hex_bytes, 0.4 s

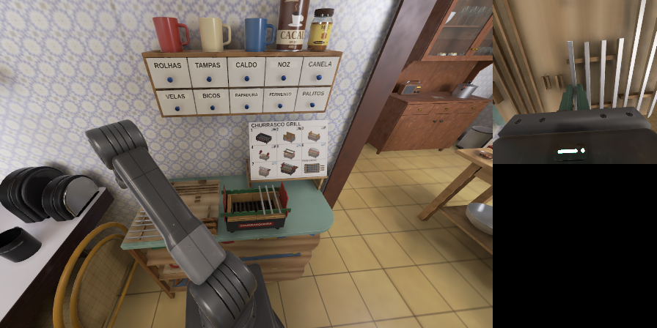R -460 709 570, 0 100 0, 7 0 -100, 7. Base. Camera 749, 0 61 79, 100 0 0

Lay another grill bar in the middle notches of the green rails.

ABF8854E38127FDA74FFF800800800
